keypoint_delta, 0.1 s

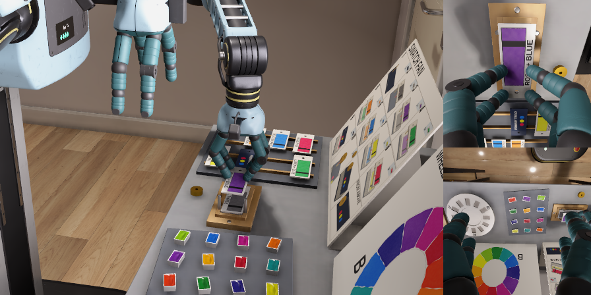R -92 291 768, 0 100 0, 16 0 99, 112, tips 19 -66 131, 19 66 131, -19 66 131, -19 -66 131. L 49 537 1002, 0 100 1, -98 0 19, 21, tips 19 18 130, 19 -19 130, -19 -19 131, -19 18 131. Base. Camera 611, 1 44 90, 100 -3 0

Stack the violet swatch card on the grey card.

R500500500 L500504500515500496486500502t500481492i500529485m500529485r500472486 B500500500
